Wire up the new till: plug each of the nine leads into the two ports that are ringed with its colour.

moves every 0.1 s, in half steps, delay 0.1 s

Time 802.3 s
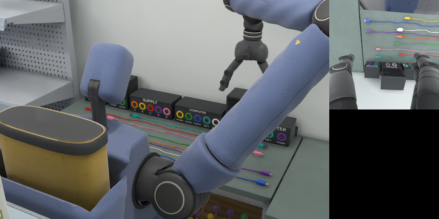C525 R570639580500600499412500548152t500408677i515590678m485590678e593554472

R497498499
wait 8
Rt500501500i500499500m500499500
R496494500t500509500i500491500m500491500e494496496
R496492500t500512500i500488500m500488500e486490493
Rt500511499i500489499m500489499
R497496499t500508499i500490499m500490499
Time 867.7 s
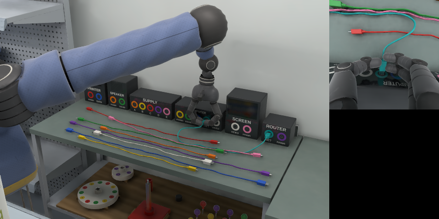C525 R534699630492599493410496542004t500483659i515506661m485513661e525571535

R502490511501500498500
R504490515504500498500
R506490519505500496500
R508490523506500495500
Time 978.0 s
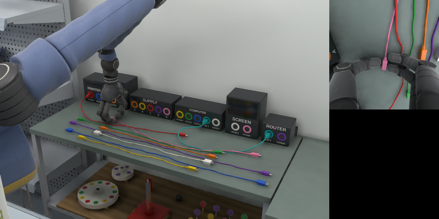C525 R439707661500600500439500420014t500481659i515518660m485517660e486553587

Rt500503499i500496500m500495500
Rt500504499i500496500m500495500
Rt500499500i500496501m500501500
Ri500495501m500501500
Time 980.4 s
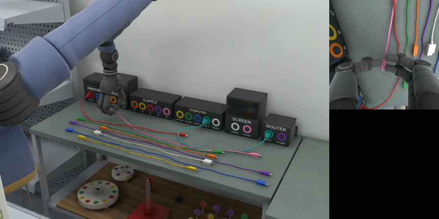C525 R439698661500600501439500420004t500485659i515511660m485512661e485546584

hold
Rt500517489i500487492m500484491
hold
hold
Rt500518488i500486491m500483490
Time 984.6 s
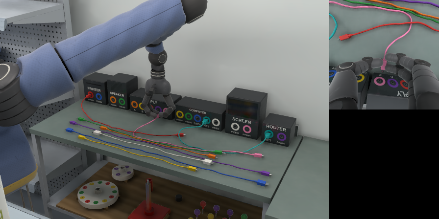C525 R488696645498600496407500537003t500486659i515511661m485513661e513557555

R505496511502502501500e497502508
R510494521
R513494526500502500500
R512496525500502500500
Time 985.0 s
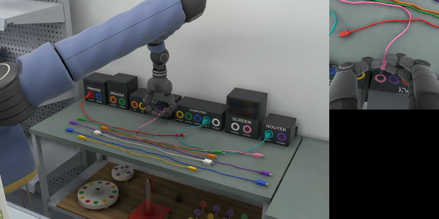C525 R490696648497600496408499538003t500486659i515511661m485513661e512557556

R508496520
R504496515501502498500
R502500511
R501506508
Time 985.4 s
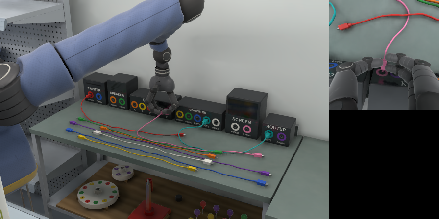C525 R492696652498600496408499540003t500486659i515511661m485513661e511558558

R503508507
R503506507
R501504506
R500502503
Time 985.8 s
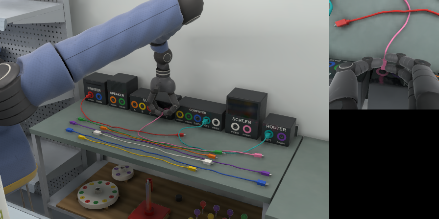C525 R493698653498600496408500540003t500486659i515511661m485513661e510560560

R502500501
Re507522500
R498500503
R494500505i500481487m500476486e507528505
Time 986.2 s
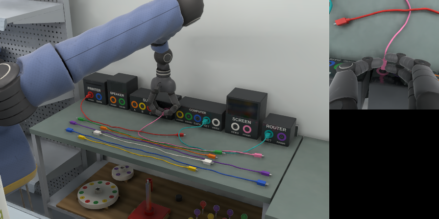C525 R494698654498600497408500540003t500486659i515511661m485513661e511561560

R497498505
R499500504
R501498506
R503498507
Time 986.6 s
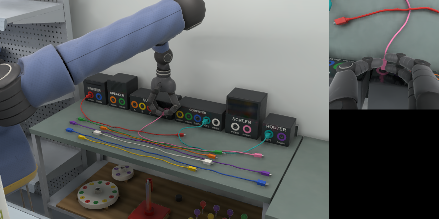C525 R494698654498600497408499540003t500486659i515511661m485513661e512564560

hold
hold
hold
R501498508
R502498511
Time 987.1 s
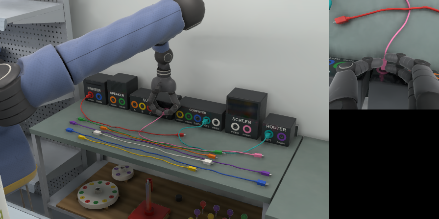C525 R494698655498600496408499540003t500486659i515511661m485513661e512564560

R504498512501500498500
R504498512
R506498516
R507498517
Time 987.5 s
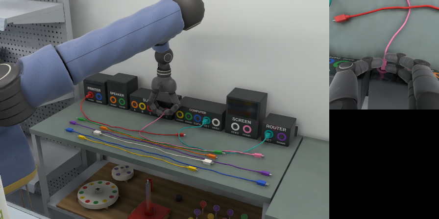C525 R494698655498600497408500540003t500486659i515511661m485513661e512564561

R507498517
R509498518
hold
hold
R505498511t500521484i500483488m500479487
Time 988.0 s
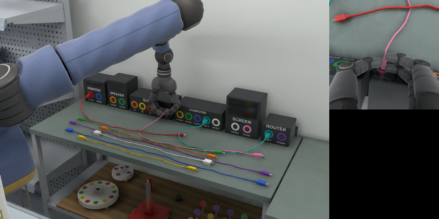C525 R495698656498600497408500540003t500486659i515511661m485513661e511565561

R500498503t500510492i500494493m500491493
R500498500t500496498i500506498m500504498
R498496499t500491500i500511499m500509499
R496490499t500489501i500512501m500509500
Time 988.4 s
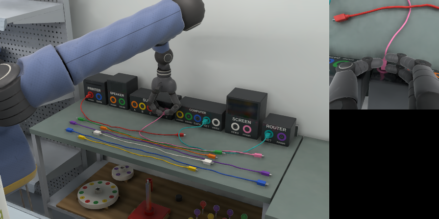C525 R495699655499600497408500540005t500486658i515512659m485514660e512565560

R496486499t500493501i500507501m500509501
R496480499t500498501m500507501
R496472495500502500500
R498462479500510500500t500501500i500499500m500501500
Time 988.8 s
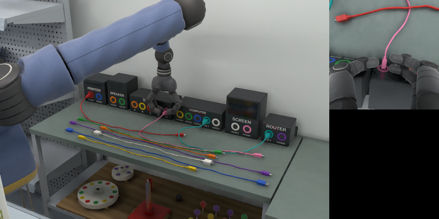C525 R495697655499600497408500540025t500476659i515522660m485524660e512563560

R500456461500518500500m500498500
R505466455501526498500m500497500e522488452
R509478460500534500500m500497500e521496456
R512490469500538500500e518506467
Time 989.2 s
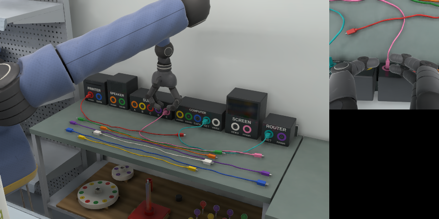C525 R495690649499600498414500551023t500477659i515522660m485524660e515560551

R513496475500538500500
R514498476500536500500
R514496476500536500500
R514498473500538500500
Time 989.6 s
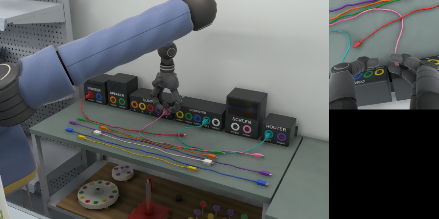C525 R499689643499600499431500572022t500477659i515522660m485522660e519561544

R511498474500538500500
R512498472500538500500e514512473
R514500473500536500500e513510475
R517504473500538497500
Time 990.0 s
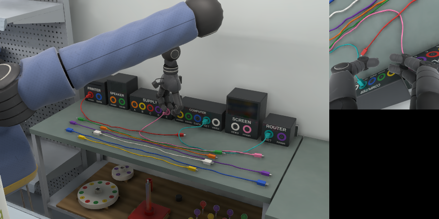C525 R502689637498600500454499589022t500477659i515522660m485522660e523563537

R517508473500538497500
R519516469500536500500
R522524464500536500500
R524536456500534500500
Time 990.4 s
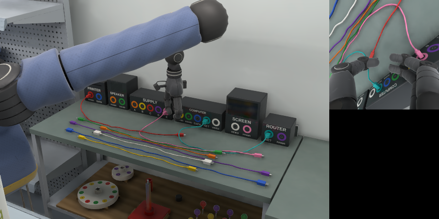C525 R506691631499600500479500598022t500477659i515522660m485522660e526566531

R522542454501528498500e517532465
R512530469500516500500
R502508490
hold
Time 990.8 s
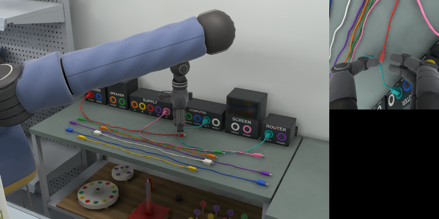C525 R511699623500600500499500600022t500477659i515522660m485522660e529572524

R497496500
R498498499
R492510497500506497500
R485522494500512497500
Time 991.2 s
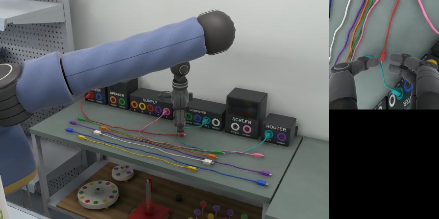C525 R511699623499600500499500600022t500477659i515522660m485522660e529572523

R483526496500510500500
R490524498500506500500
R494522498
R496518499
